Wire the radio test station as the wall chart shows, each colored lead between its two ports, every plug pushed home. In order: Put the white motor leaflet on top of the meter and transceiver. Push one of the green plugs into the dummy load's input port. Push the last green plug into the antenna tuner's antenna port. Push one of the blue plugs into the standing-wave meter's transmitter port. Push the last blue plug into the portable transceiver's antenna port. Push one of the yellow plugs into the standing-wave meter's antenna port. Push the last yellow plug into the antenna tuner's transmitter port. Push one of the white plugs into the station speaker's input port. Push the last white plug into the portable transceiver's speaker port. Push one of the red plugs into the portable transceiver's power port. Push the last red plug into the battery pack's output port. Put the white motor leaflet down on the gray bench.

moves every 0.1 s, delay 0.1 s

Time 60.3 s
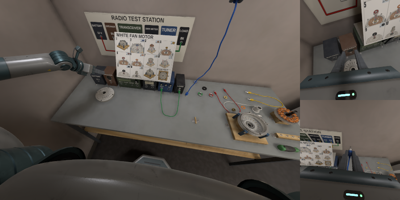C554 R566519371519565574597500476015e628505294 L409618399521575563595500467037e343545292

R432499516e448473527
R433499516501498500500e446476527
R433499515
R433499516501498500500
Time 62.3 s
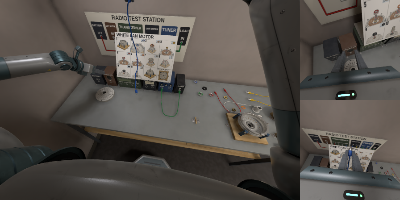C554 R475525395513564575599500483015e547498319 L410618398522575563595500467037e344545292

R482548503
R487551501
R491553494498499500500
R494554486495499501500
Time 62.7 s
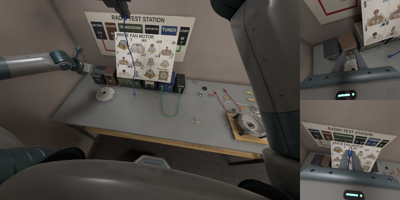C554 R470541396512565575599500484015e544505323 L410618398522575563595500467037e344545292

R495555472493499501500e499522510
R495555459492500501500
R494556449493500501500
R493555444493500501500
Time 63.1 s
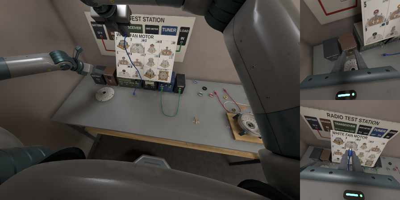C554 R468558386511570571599500485015e545512325 L410618398522575563595500467037e344545292

R493556443493500501500
R493556443492500501500
R493557444492501501500
R494558446492500501500
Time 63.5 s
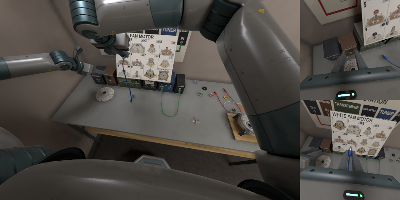C554 R465575370510575566599500485015e544519328 L410618398522575563595500467037e344545292

R498562454493500501500
R502567464494500501500
R508571480495500501500
R513573494496500501500
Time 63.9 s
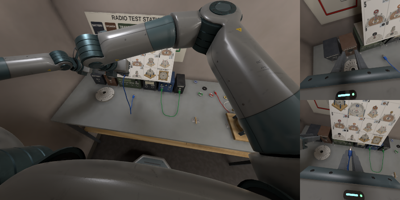C554 R465595358509579561599500485015e542531331 L410618398522575563595500467037e344545292

R518573506497500500500e511542507
R520572513497500500500
R522569517
R522567521
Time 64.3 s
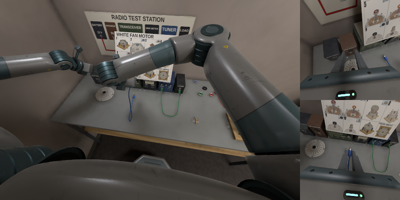C554 R470617361509581558599500484015e546543333 L410618398522575563595500467037e344545292

R524564524499500501500
R524561527
R525555531
R525550534e516530499
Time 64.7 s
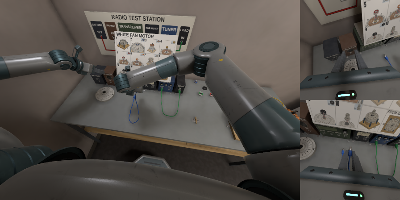C554 R477637369509582557599500484015e552555333 L410617398522575563595500467037e344545292

R526545536500500500500
R526541537
R523536533
R519528528
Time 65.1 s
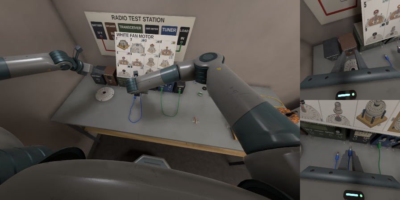C554 R485651381509582557599500484015e557564333 L410618398522575563595500467037e344545292

R513518517
hold
hold
hold
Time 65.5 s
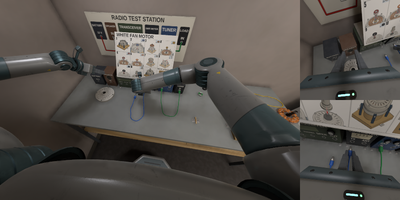C554 R488656385509582557599500484015e559567332 L409618398522575563595500467037e344545292

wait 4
R501498500
hold
hold
R501499499
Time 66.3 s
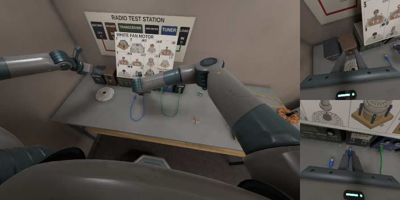C554 R488656385509582557599500484015e559567332 L410618398522575563595500467037e344545292

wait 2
R503499505497500501500
R505499512494500501500
R506499516494500501500
R506499515
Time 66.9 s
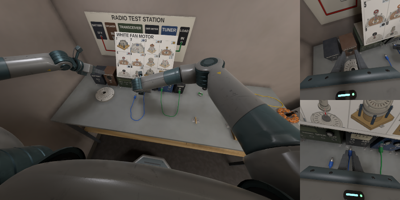C554 R489656388509584554599500484015e559566332 L410618398522575563595500467037e344545292

R504499512
R503499510
R502498509
R502498508
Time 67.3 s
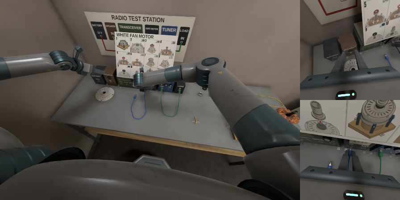C554 R490656392508585552599500484015e559566332 L410618398522575563595500467037e344545292

hold
R502499505
R502499503
hold
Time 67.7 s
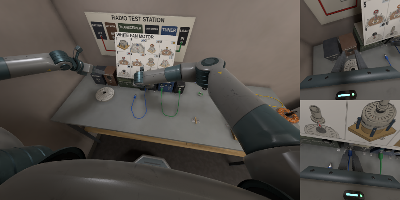C554 R490656393508585551599500484015e559567333 L410618399522575563595500467037e344545292

hold
R502499506
R503499509
R503499512
R504499514e496498500
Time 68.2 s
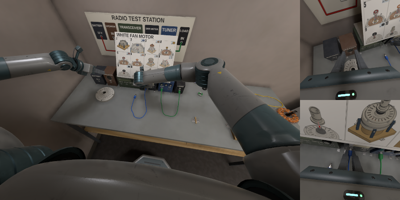C554 R490656394508586551599500484015e559567333 L410618399522575563595500467037e344545292

R504499514
hold
R503499508
R502499505
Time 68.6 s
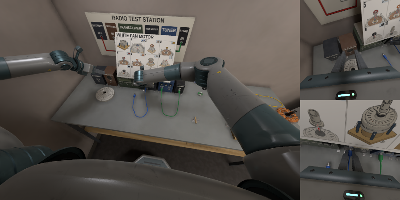C554 R490656396508586550599500484015e558566334 L410618399522575563595500467037e344545293

R502499501
R501499499
R501499497
R501499496
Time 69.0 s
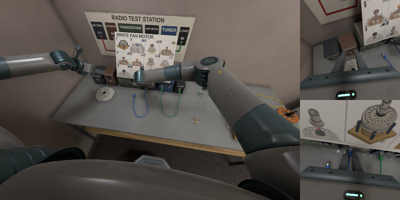C554 R490656394508585552599500484015e559566332 L410618399522575563595500467037e344545292

R501499496
hold
hold
hold
R501498498500500500500
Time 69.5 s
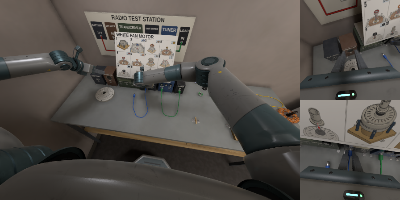C554 R490656394508585552599500485015e559566332 L410618398522575563595500467037e344545291

hold
hold
hold
R501498498500500500522
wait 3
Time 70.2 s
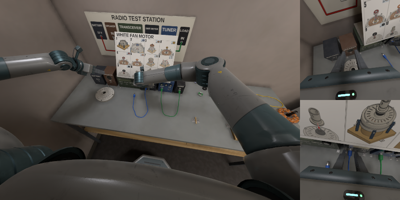C554 R490656394508585552599500485037e559566332 L410618398522575563595500467037e344545291

R500496496
R499488490499500500500
R497478481
R492471472500499500500
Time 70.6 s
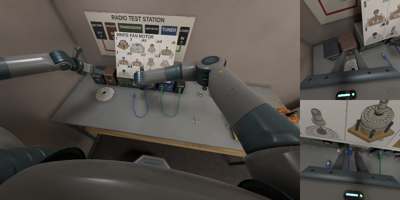C554 R490653392508585552599500485037e560564332 L410618398522575563595500467037e344545291

R483471463501497500500
R471480454502495500500
R461489448503493499500e475496500
R454496444503492499500e465500499
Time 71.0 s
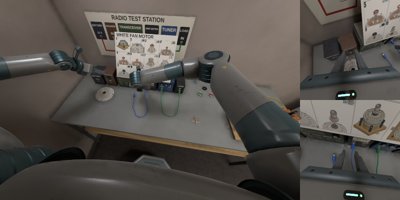C554 R482646380506584554599500489037e558560333 L409618398522575563595500467037e343545292

R455499446503492499500e463501498
R461500452503493500500
R470499462502495500500
R481499476
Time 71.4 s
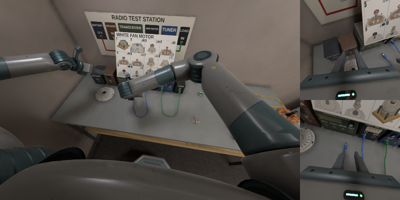C554 R470646365502582557600500497037e548561333 L410618398522575563595500467037e344545292

hold
hold
hold
hold
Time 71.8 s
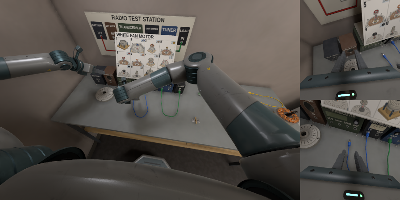C554 R467646362502582557600500498037e545561332 L410618398522575563595500467037e344545292

R500505509
R500511520501499500500
R499519534
R498524542
R498530542501499501500
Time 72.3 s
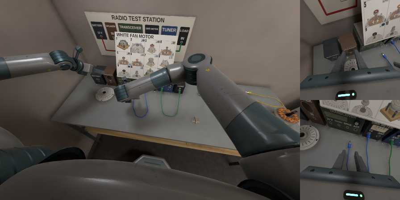C554 R467650369501582557600500498037e545564332 L410618398522575563595500467037e344545292

R498533536e491523495
R499532524
R500528513
R500519504
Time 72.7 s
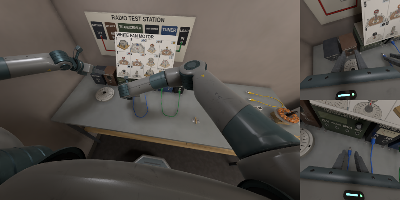C554 R466660379501582557600500499037e543571330 L410618398522575563595500467037e344545292

hold
hold
R501501499
hold
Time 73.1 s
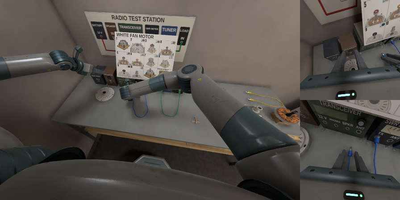C554 R466664380500582558600500499037e542573330 L410618398522575563595500467037e344545292

hold
R501499499500500500463
hold
hold
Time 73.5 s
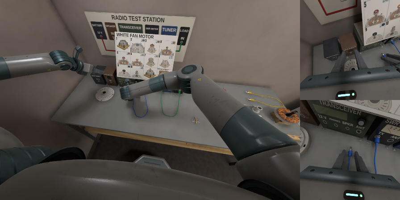C554 R466664380500582558600500499019e542573330 L410618398522575563595500467037e344545292

hold
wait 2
R501489500
R502479502501502500500
R506472508500506500500
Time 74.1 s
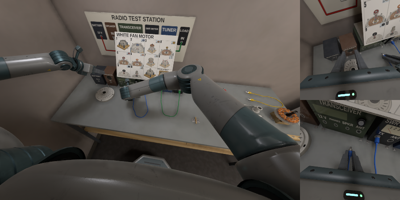C554 R466663380500582558600500499015e543572330 L410618398522575563595500467037e344545292

R510473515500511500500
R511480521500512500500
R510490521500511500500
R507496515
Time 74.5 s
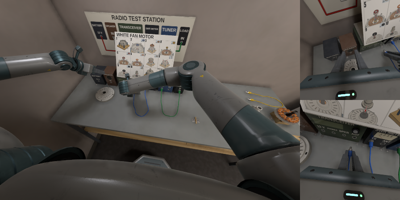C554 R468656385506582557599500489015e541569331 L410618398522575563595500467037e344545292

R504499508501504500500
hold
R501498500
hold
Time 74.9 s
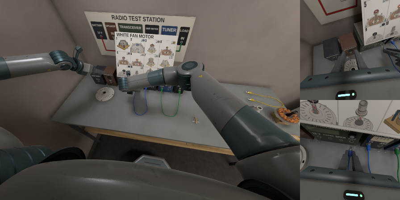C554 R469656388509581557599500484015e540569330 L410618398522575563595500467037e344545292

hold
R502499507
R504499514499500500500
R504499517
R504498515
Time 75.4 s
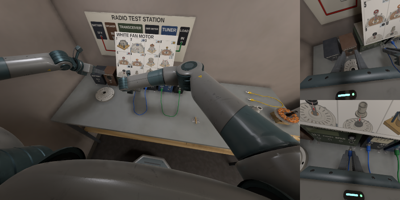C554 R470656391509582557599500484015e540569330 L410618398522575563595500467037e344545292

R503498512
R503498510
R502499509
R502499508
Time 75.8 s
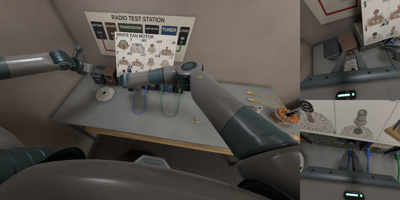C554 R470656395509582557599500484015e540570330 L410618398522575563595500467037e344545292

hold
hold
hold
hold
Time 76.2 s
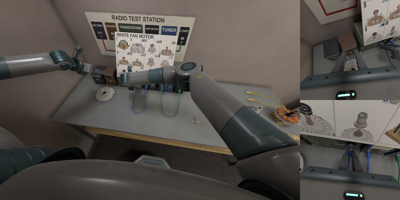C554 R471656396509582556599500484015e539570330 L410618399522575563595500467037e344545292

hold
R502499507
R503498510
R504498513
R504498515
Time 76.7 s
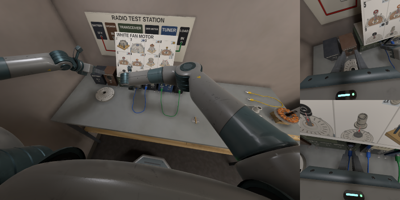C554 R470656397509583555599500484015e539570331 L410618399522575563595500467037e344545293

R504499515
hold
R503499508e497498500
R502499505
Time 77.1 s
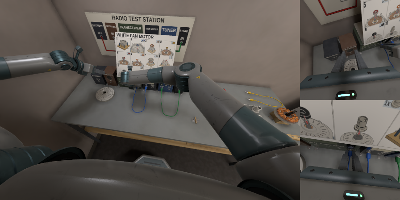C554 R471656399509583555599500484015e538570331 L410618399522575563595500467037e344545293

R502499502
R501499499
R501498497
R501498496
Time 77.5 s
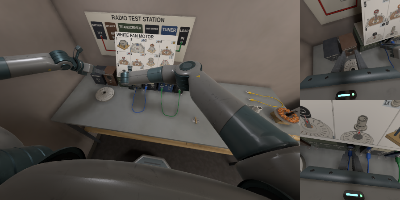C554 R471656398509582556599500484015e539569330 L410618399522575563595500467037e344545292

hold
hold
hold
hold
R501498498
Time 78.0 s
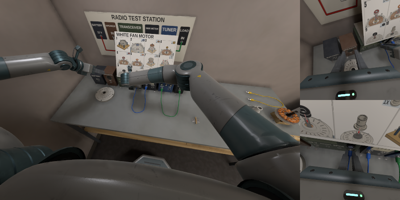C554 R471656397509582557599500484015e539569330 L410618398522575563595500467037e344545291

hold
hold
hold
R501498498500500500522
hold
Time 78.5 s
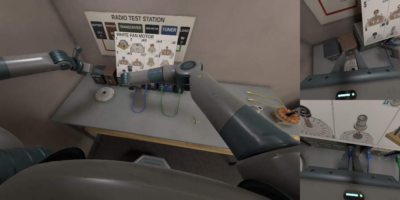C554 R471656397509582557599500484030e539569330 L410618398522575563595500467037e344545291

hold
hold
R500496496
R499487489
R499474482
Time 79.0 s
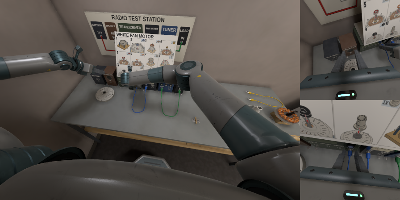C554 R471655397509582557599500485037e539568330 L410618398522575563595500467037e344545292

R501461477500499500500
R505450474500498500500
R512441472500496500500
R520435472499495499500
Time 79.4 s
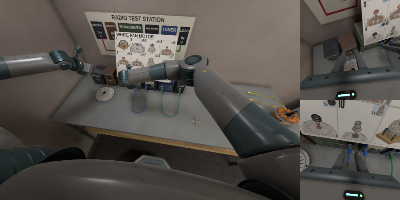C554 R471644391508582557599500486037e545559332 L410618398522575563595500467037e344545292

R525431472499493500500e542448504
R532434471499492500500 Le501500502
R542440470499489500500
R551451470499487499500
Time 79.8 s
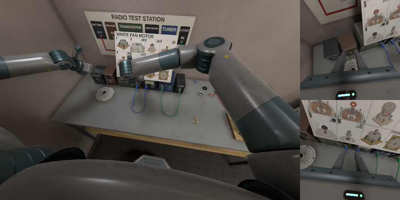C554 R478623382504582557600500493037e560542333 L410617398522575563595500467037e344545291

R562464471498485499500
R568477472498483499500
R572487474498482500500
R574494474498482500500e594492470
